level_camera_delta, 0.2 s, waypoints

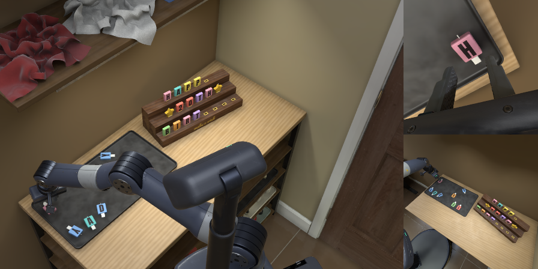R -486 1398 928, -24 95 20, -83 -10 -55, 39. Base. Camera 1461, 3 74 67, 100 -4 0

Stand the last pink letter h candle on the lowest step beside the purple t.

R499513499509483496501 B500500500
